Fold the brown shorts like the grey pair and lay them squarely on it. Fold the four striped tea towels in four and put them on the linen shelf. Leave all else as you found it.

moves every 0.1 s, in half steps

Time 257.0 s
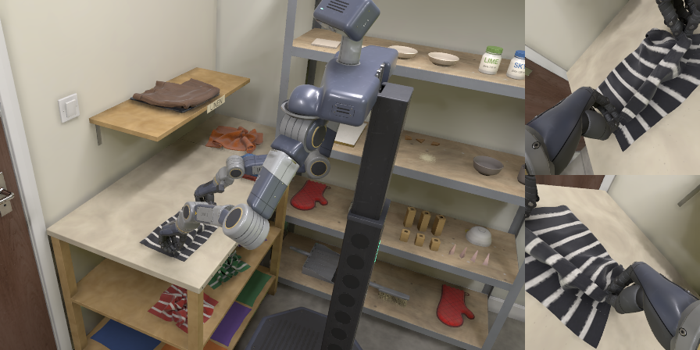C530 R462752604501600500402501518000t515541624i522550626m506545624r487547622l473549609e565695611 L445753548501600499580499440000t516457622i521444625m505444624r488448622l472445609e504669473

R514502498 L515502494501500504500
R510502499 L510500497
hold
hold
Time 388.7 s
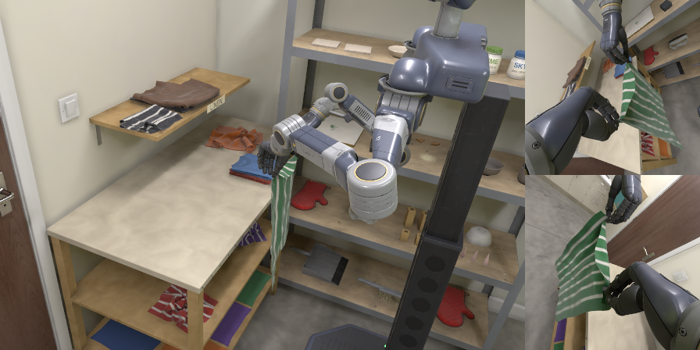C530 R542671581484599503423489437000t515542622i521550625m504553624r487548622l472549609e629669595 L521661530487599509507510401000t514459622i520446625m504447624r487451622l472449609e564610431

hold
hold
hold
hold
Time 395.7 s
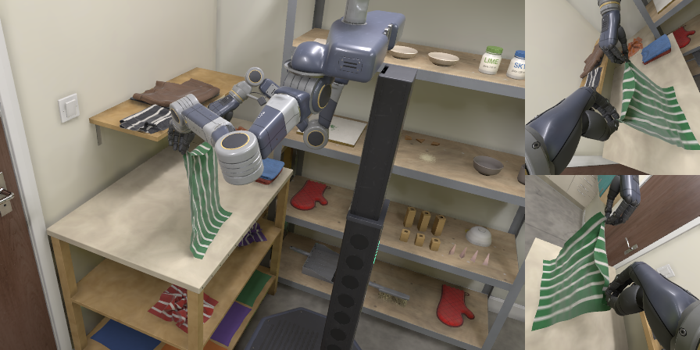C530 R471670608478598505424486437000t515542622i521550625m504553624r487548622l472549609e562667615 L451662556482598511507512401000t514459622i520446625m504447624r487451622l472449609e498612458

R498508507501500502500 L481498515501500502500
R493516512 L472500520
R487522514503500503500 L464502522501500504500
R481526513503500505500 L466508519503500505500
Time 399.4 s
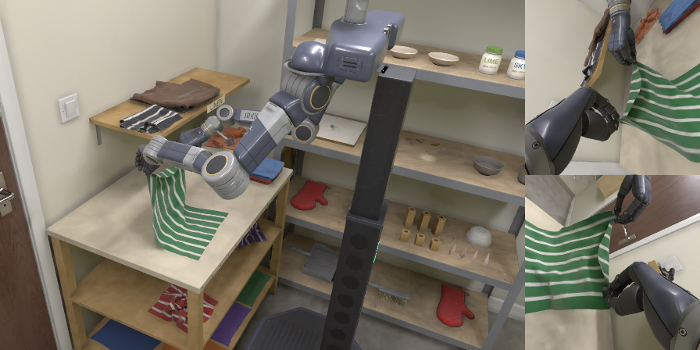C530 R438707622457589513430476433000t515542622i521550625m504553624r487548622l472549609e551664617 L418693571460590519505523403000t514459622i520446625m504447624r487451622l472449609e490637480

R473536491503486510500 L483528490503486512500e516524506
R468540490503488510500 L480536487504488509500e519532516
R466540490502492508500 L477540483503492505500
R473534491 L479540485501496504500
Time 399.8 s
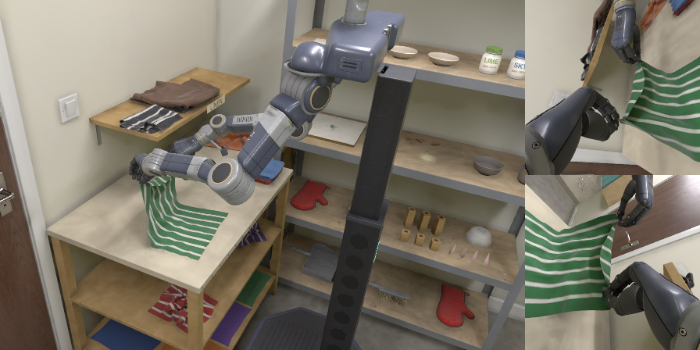C530 R430715619450586511438473427000t515542622i521550625m504553624r487548622l472549609e544661619 L413700567453586518512526404000t514459622i520446625m504447624r487451622l472449609e494643483

R481526492 L489536488498498501500
R502516493498500494500 L513524488497500495500
R525508493496500486500 L538514488497500488500
R539502492496500485500 L554508486496500485500e503482472
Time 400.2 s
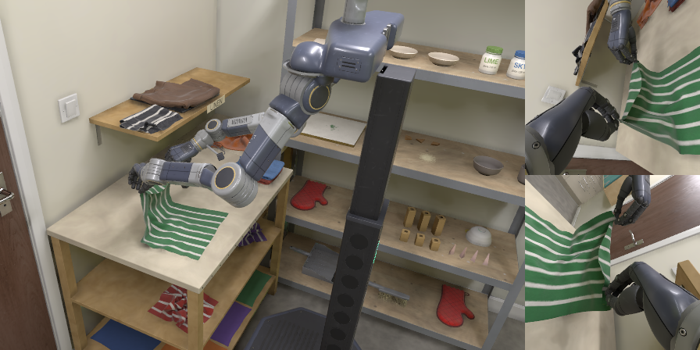C530 R430720618454588510437475427000t515542622i521550625m504553624r487548622l472549609e541660619 L415707565456588516514524404000t514459622i520446625m504447624r487451622l472449609e496646484

R544502488496500485500 L558508485494500483500
R542506487496500485500 L556510485494500483500
R539512490496500485500 L551514489496500485500
R537514492496500486500 L549518489496500486500
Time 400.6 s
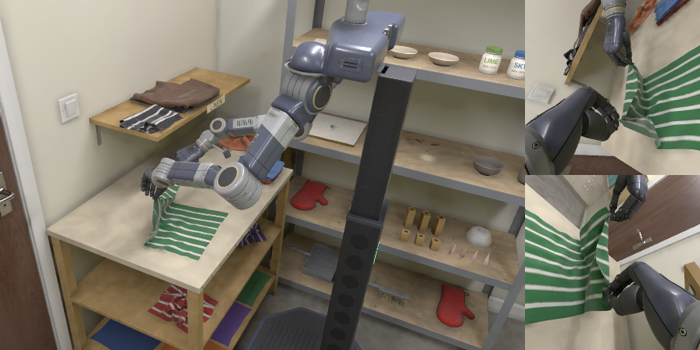C530 R439722615465593507434480427000t515542622i521550625m504553624r487548622l472549609e546662618 L427710561467594512517519403000t514459622i520446625m504447624r487451622l472449609e498642477

R539516492496500486500 L547520490496500486500
R539516490495500487500 L546520488496500486500e507496488
R539518490495500487500 L546520488496500486500e505494488
R537518490497500488500 L544522488497500488500
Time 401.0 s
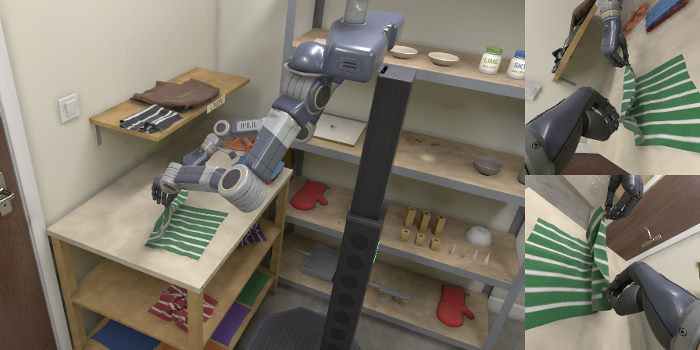C530 R447726612474597503432485428000t515542622i521550625m504553624r487548622l472549609e550664618 L437715558477597510519514403000t514459622i520446625m504447624r487451622l472449609e501642474

R537520490497500490500 L545526490497502490500
R535522493497498490500 L543530489496500491500
R535526493498500492500 L541532489496500491500
R533526493498500492500 L539534492498500492500
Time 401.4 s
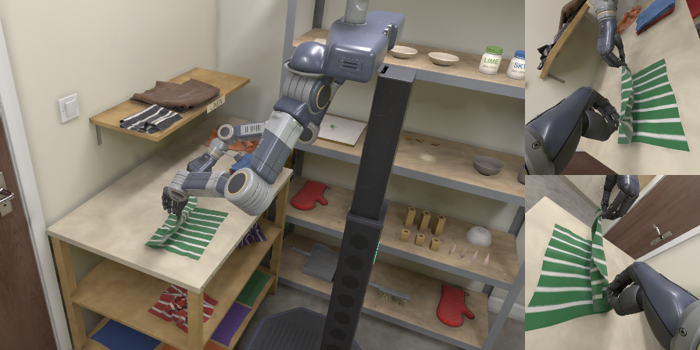C530 R455731610482598502431488428000t515542622i521550625m504553624r487548622l472549609e554665617 L446722555484598508519511402000t514459622i520446625m504447624r487451622l472449609e505643473

R531526492498500492500 L539536492498500492500
R529526492498500492500 L537536490498500492500
R529526492498500494500 L535538491498500492500e512510505
R529526492498500494500 L533538493498500494500e510512508
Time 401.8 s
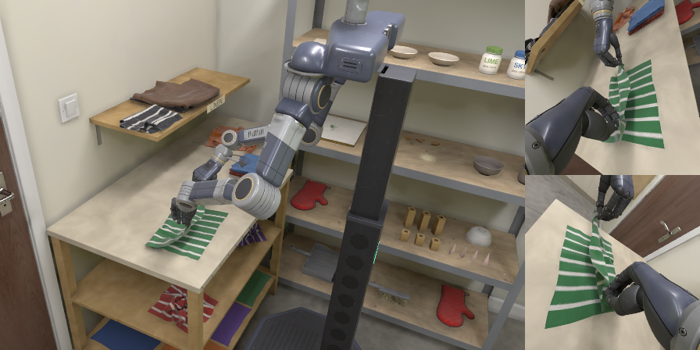C530 R461737608487599500431491428000t515542622i521550625m504553624r487548622l472549609e556666617 L454730553490599506520508402000t514459622i520446625m504447624r487451622l472449609e509646474

R530528494498500494500 L531540492497500495500e513514509
R528528495497500495500 L529542492498500494500e514518513
R523526494497500495500 L529542492498500494500
R519520495499500496500 L524534496
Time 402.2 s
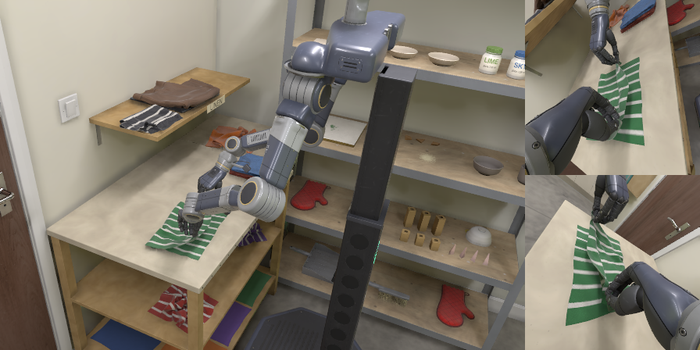C530 R467744606492600498431493428000t515542622i521550625m504553624r487548622l472549609e558667617 L461740551494600505520506402000t514459622i520446625m504447624r487451622l472449609e513650476

R514514498499500498500 L516524498499500498500
R510508499499500498500 L510512497499500498500
hold
hold
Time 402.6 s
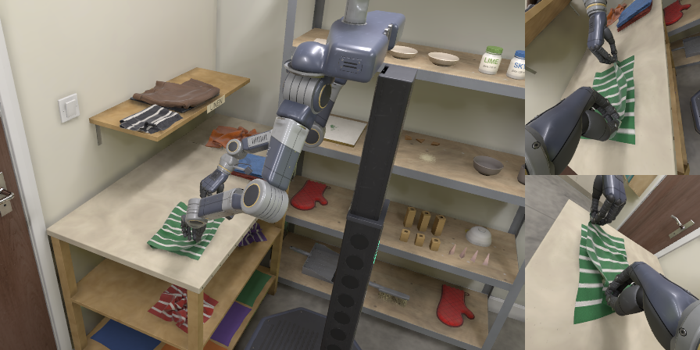C530 R469746606493600498430494428000t515542622i521550625m504553624r487548622l472549609e558667617 L463743550496600505520506402000t514459622i520446625m504447624r487451622l472449609e514652478

hold
R512498499 L504500499
R524500498499498498500 L505504497498502499500
R534506497 L509510494
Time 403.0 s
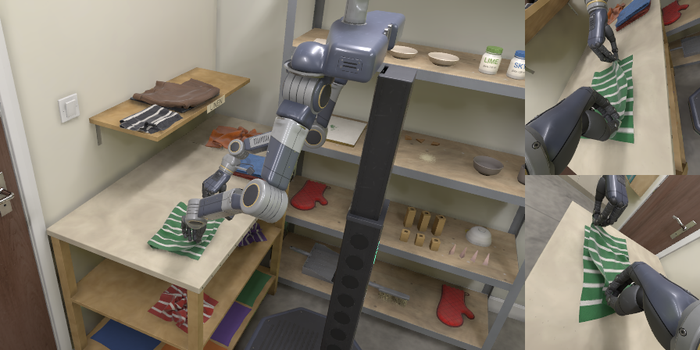C530 R472746606494600498431494428000t515542622i521550625m504553624r487548622l472549609e560667617 L463744550497600504519504402000t514459622i520446625m504447624r487451622l472449609e514652478

R537510499499498498500 L509516494499504498500
R534514497499498496500 L509520496499504496500
R524516498 L508522498499504496500
R514520498499500498500 L504526501
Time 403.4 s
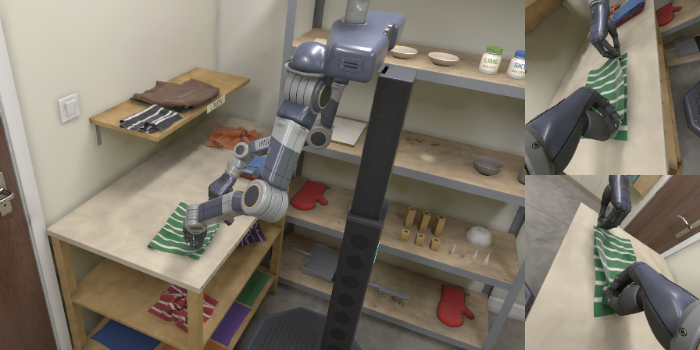C530 R478750605496600498432496427000t515542622i521550625m504553624r487548622l472549609e565668617 L465749549499600504517504401000t514459622i520446625m504447624r487451622l472449609e514654480

R508522498 L503528503
R504520499 L503524505
R504518499 L502518506
L501510504t502494498
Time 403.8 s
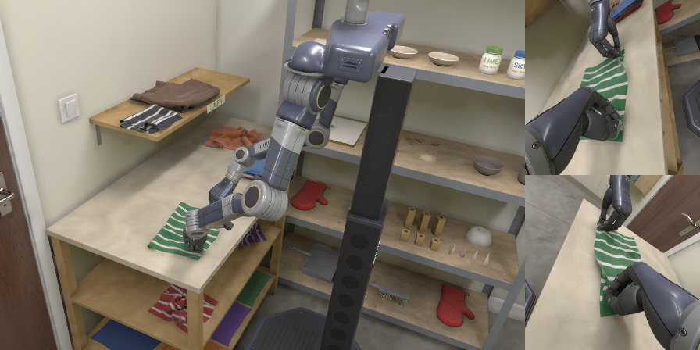C530 R479754604496600498432496427000t515542622i521550625m504553624r487548622l472549609e563668617 L465754550499600504517504401000t514459622i520446625m504447624r487451622l472449609e515657485

R502502501
hold
hold
R503500503
R503500510 L500500500
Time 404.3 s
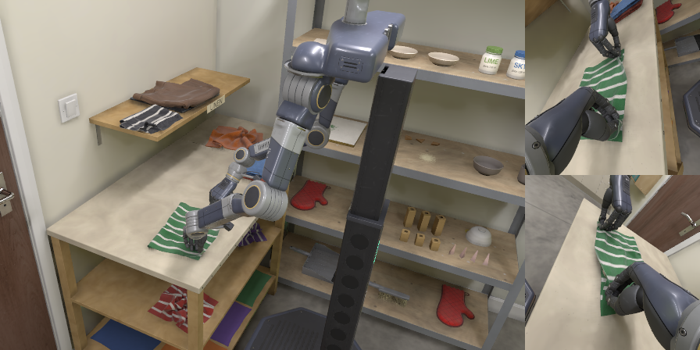C530 R479754605496600498432496427000t515542622i521550625m504553624r487548622l472549609e563668617 L464754550499600504517504401000t514459622i520446625m504447624r487451622l472449609e515657485

R503500512 L499500498
R504500509 L500500500
R504500507
hold
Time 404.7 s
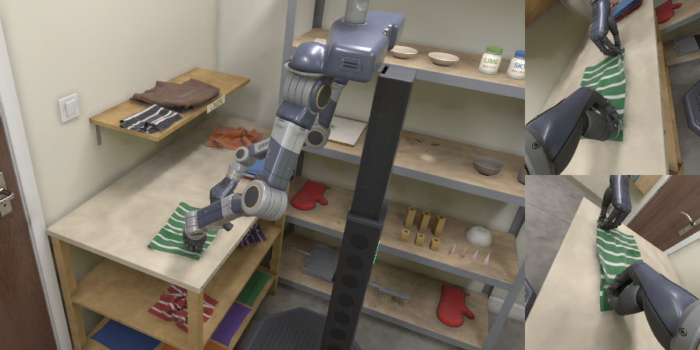C530 R479755607496600498431496427000t514542622i521550625m504552624r487548622l472549609e562668617 L464755550499600504517504401000t514459622i520446625m504447624r487451622l472449609e515657486

L502498499
R502498499
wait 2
L502500499
hold
L502500499
hold
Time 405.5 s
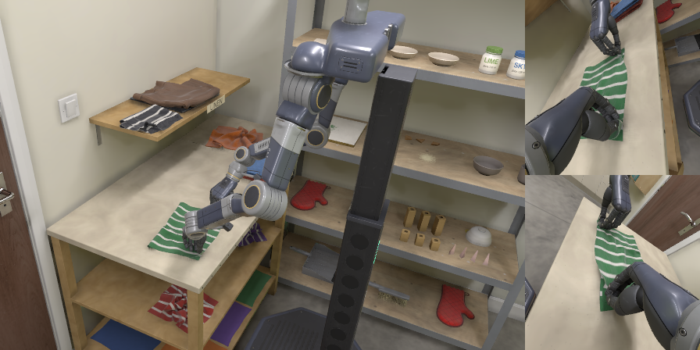C530 R479755607496600498432496427000t514542622i521550625m504552624r487548622l472549609e562668617 L464755549499600504517504401000t514459622i520446625m504447624r487451622l472449609e515657486

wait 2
Rt502503499i499498499m500501500r500502500l500502501 Lt502496499i500504498m500499500r500498500l500498500
Rt501494501i500507501m500509501r499511501l498509501 Lt501506501i500495500m500492501r500492500l499494501
Rt501483502i500514501m500513501r499523502l499520501 Lt501516502i501486500m500484501r500479501l499481501
Rt501480502i500517501m500518501r500518500l500523500 Lt501520502i500483500m500484501r500483500l500484500
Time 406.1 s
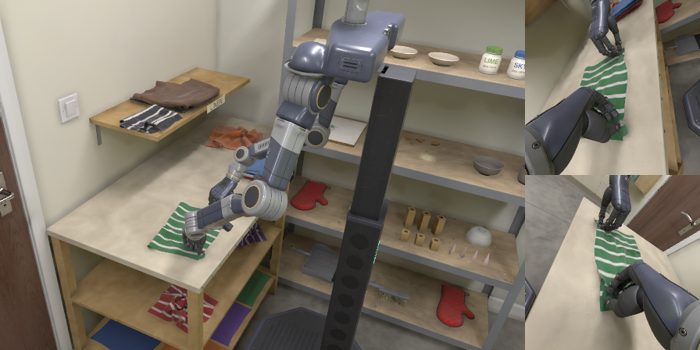C530 R479755607496600498432496427012t515533624i521559626m504561625r486563623l470562610e562668617 L464755549499600504517504401015t515467624i521438625m504436625r487438622l471437611e515657486

Ri500516500m500514501r501510499l502516499 Lm500488500r501490499l501487499
Rr501507498l501508499 Li500493500r500493499l501493499
Rl501503499 Ll501494499
Ri500502500
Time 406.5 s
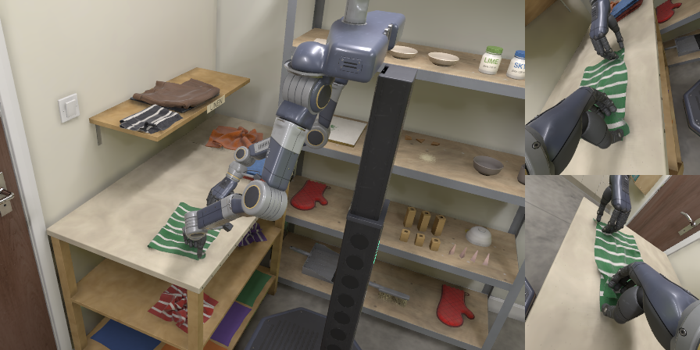C530 R479755607496600498432496427035t515522624i521572625m504572626r487572621l472575609e562668617 L464755549499600504517504401036t515479624i521428625m504428625r487428621l472427609e515657486

hold
Ll500499500
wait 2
R509500510 L502490499
R518498520 L502478499e494488483
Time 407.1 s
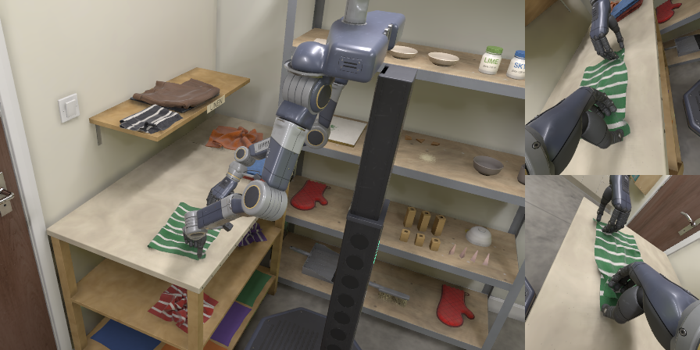C530 R480755608496600498431496427036t515521624i521572625m504572626r487573621l472575609e563668617 L464754549499600504517504401036t515479624i521428625m504428625r487427621l473425609e515657485

R521494525 L502466501500494500500e497482472
R518488528 L505458503502488501500e506482467
R515474527 L506454509504482501500
R510462522 L510454514504476501500
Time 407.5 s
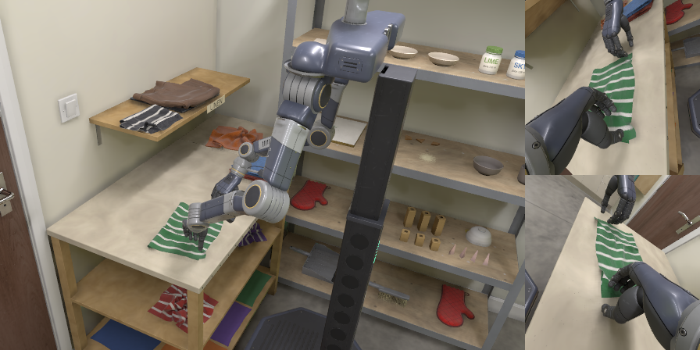C530 R483752613496600498432496427036t515521624i521572625m504572626r487573621l472575609e567668617 L464746550498600505525505403036t515479624i521428625m504428625r487427621l473425609e516653478

R502458516498498501500 L513460517505474503500
R497460513 L515466517505474503500
R489460513498498501500 L520470520506474500500
R483458515499498502500 L524472521506474500500
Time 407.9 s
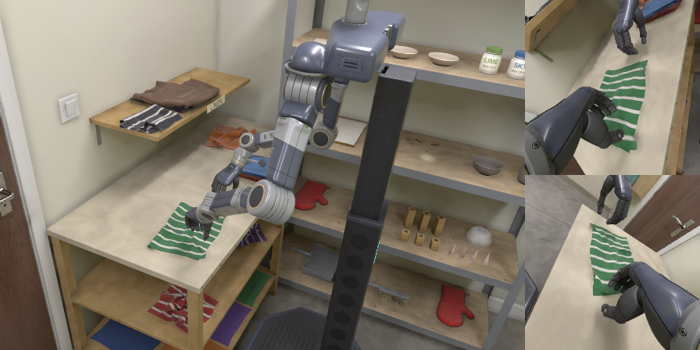C530 R482743616496600496433495426036t515521624i521572625m504572626r487573621l472575609e568669617 L467738554495600508543509410036t515479624i521428625m504428625r487427621l473425609e519650473

R479456516499498502500 L528476522505472503500e591534517
R477458514499496502500 L528478520503474503500e592534528
R478466512 L521484517502480501500e555516519
R482476509498498501500 L516490512502486501500e513500503
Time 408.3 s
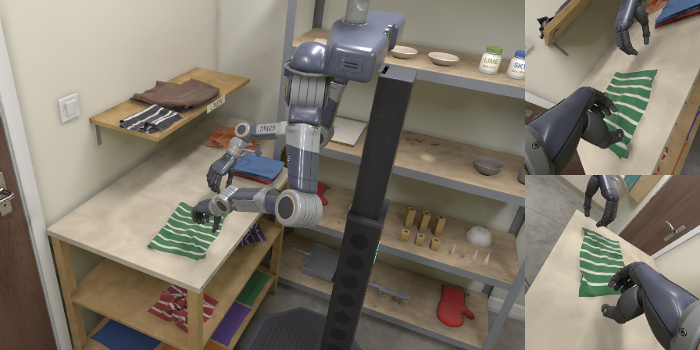C530 R477734619494600495434493425036t515521624i521572625m504572626r487573621l472575609e564668618 L472733558492599510559513420036t515479624i521428625m504428625r487427621l473425609e536655476

R489488505 L508496508502492501500e498496494
L502500501
hold
hold
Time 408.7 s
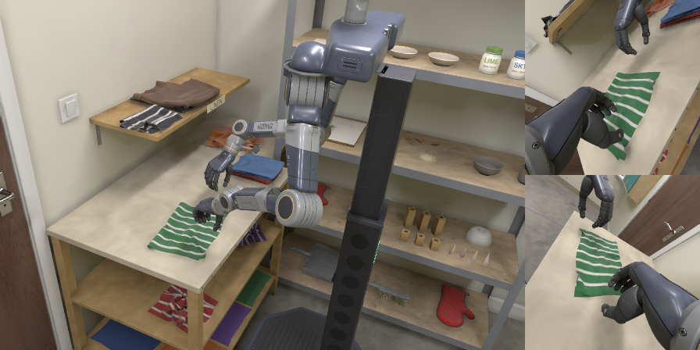C530 R475733620494600495435492425036t515521624i521572625m504572626r487573621l472575609e563668619 L473733559491599511562514423036t515479624i521428625m504428625r487427621l473425609e536655476

hold
hold
hold
L502498499
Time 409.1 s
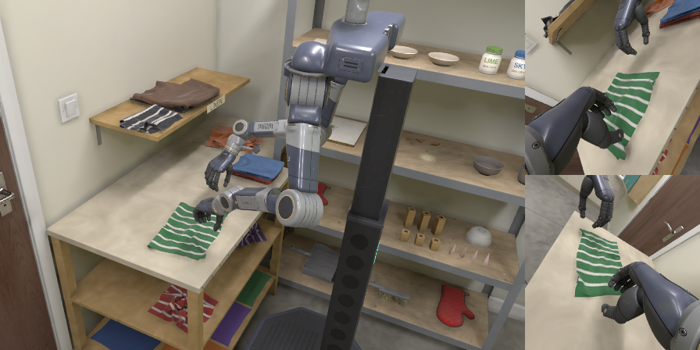C530 R476733620494600495435492425036t515521624i521572625m504572626r487573621l472575609e563668619 L473733559491599511562514423036t515479624i521428625m504428625r487427621l473425609e536655476

Re498508494 Le499506496
hold
Re501518498 Le498512494
R502496501e504522499 Le498516492
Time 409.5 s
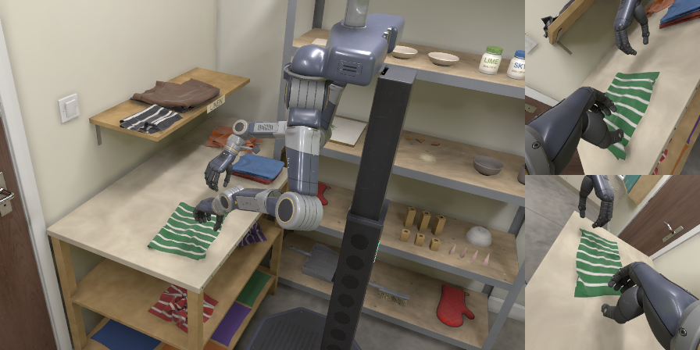C530 R476733620494600495435492425036t515521624i521572625m504572626r487573621l472575609e563670618 L473733559491599511562514423036t515479624i521428625m504428625r487427621l473425609e536656475

Re504526499 Le497518490
Re502526499 Le497518490
Re502528499 Le497520490
Re502532499 Le497522490
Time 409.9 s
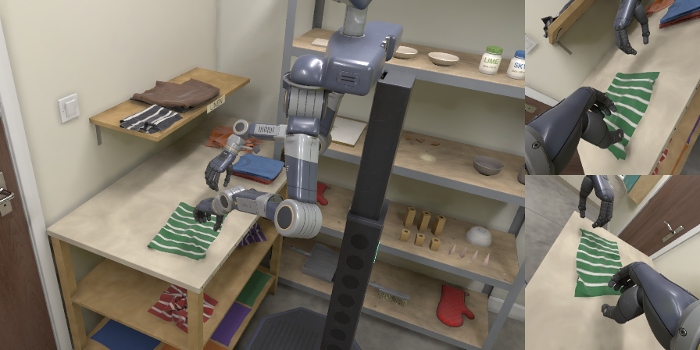C530 R476732620494600495435492425036t515521624i521572625m504572626r487573621l472575609e564676618 L473733559491599511562514423036t515479624i521428625m504428625r487427621l473425609e536660473

Re500534500 Le497526490
Re500538500 Le497528490
Re498538501 Le497530490
Re498540501 Le497532490
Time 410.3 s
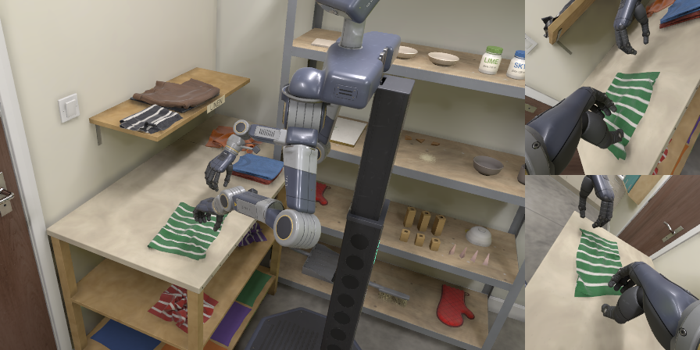C530 R476732620494600495435492425036t515521624i521572625m504572626r487573621l472575609e564684618 L473733559491599511562514423036t515479624i521428625m504428625r487427621l473425609e536666470

Re496540501 Le497534490
Re494540502 Le498534492
Re494540502 Le498534492
Re492540502 Le496534493
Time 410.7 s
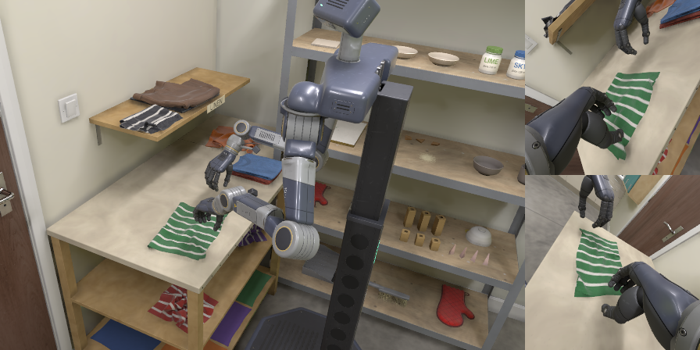C530 R476732620494600495435492425036t515521624i521572625m504572626r487573621l472575609e563693618 L473733559491599511562514423036t515479624i521428625m504428625r487427621l473425609e535674468

Re492540500 Le497536495
Re490538501 Le495536495
Re490538503 Le495536495
Re488538503 Le495536497
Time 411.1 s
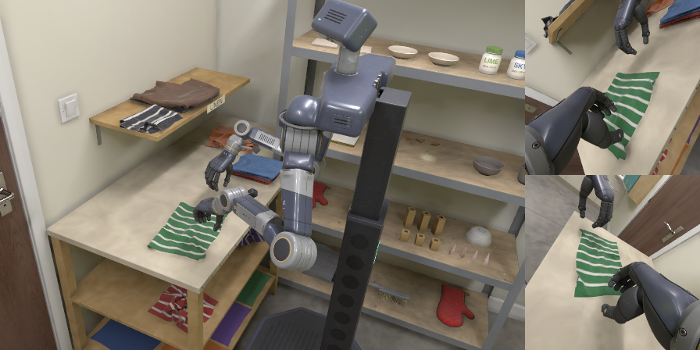C530 R476732620494600495435492425036t515521624i521572625m504572626r487573621l472575609e562702618 L473733559491599511562515423036t515479624i521428625m504428625r487427621l473425609e535682467

Re486538502 Le493538498
Re486538502 Le491538498
Re484538502 Le491538498
Re484536502 Le490540501
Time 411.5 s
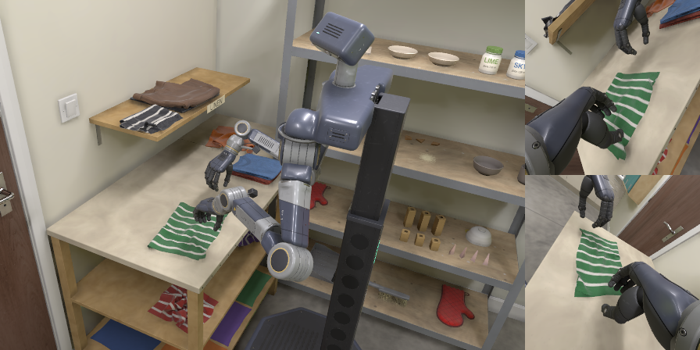C530 R476732620494600495435492425036t515521624i521572625m504572626r487573621l472575609e559710619 L473733559491599511562514423036t515479624i521428625m504428625r487427621l473425609e533690466

Re482536503 Le490540501
Re482536503 Le488540501
Re483532505 Le488536501
Re486524504 Le490530503
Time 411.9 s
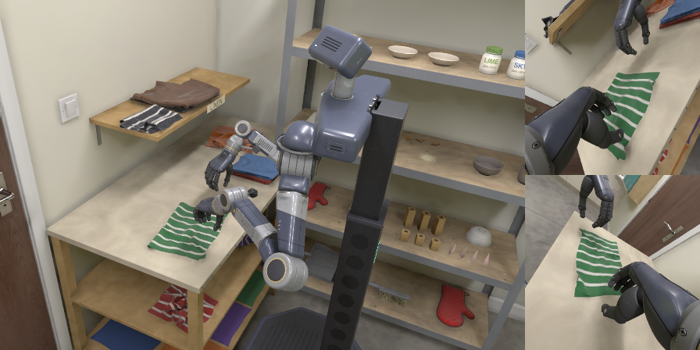C530 R476732620494600495435492425036t515521624i521572625m504572626r487573621l472575609e555718619 L473733559491599511562514423036t515479624i521428625m504428625r487427621l473425609e531698466

R502500499e488518501 Le492524502
Re490516501 Le492520502
hold
R502500501e494510502 L502502499e494514502
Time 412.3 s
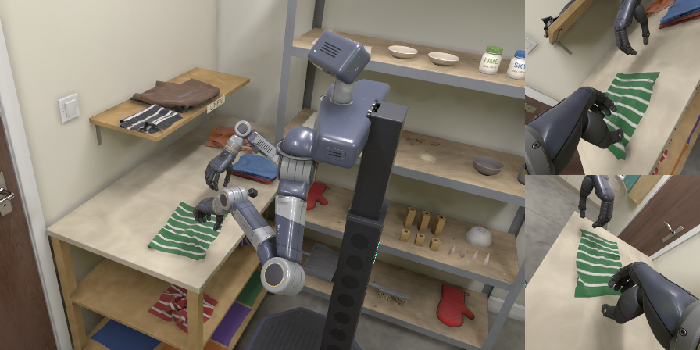C530 R475732620494600495435492425036t515521624i521572625m504572626r487573621l472575609e553722619 L473732559491599511562514423036t515479624i521428625m504428625r487427621l473425609e530702466

Re494510502 Le494514502
hold
hold
L502500501
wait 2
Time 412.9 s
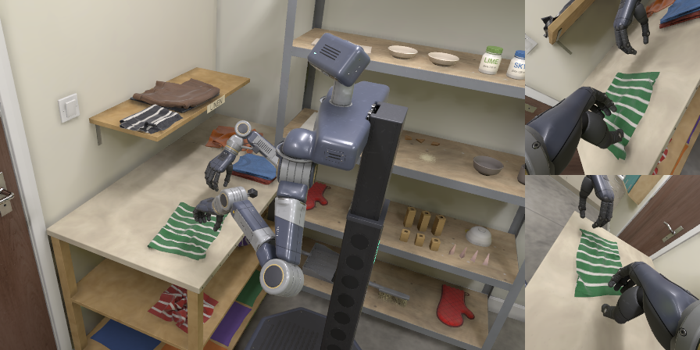C530 R476732620494600495435492425036t515521624i521572625m504572626r487573621l472575609e552723620 L473733559491599511562514423036t515479624i521428625m504428625r487427621l473425609e530704466

R492506500500496500500t500498500i500502500m500502500r500502500l500502500 L505500513500494500500t500505500i500495500m500495500r500495500l500495500e488508509
R481510499500492500500 L509502527499486498500e475516521
R470514497500490500500 L511506543498478499500e465528538
R462518496500486500500 L512508553498472499500e473546563
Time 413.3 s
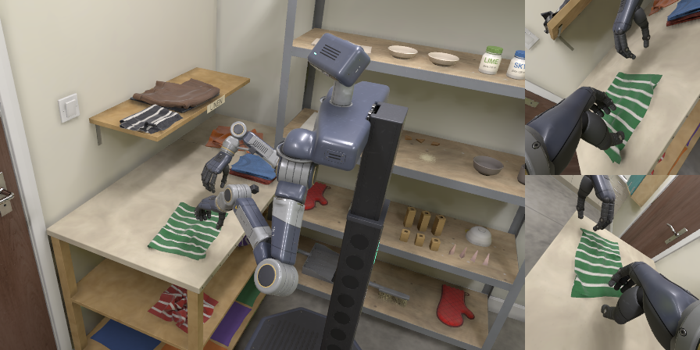C530 R471734620495600494438492422039t515520624i521574625m504574626r487575621l472577609e549722620 L474734564491599510569513429045t515483624i521423625m504423625r487423621l472420609e525708471

R459520494500484500500 L511508557500470500500e492562587
R461518494501484502500 L509510558500470500500e509564599
R463518493501484502500 L509512558498470499500
R463518491501484502500 L509514558498470499500
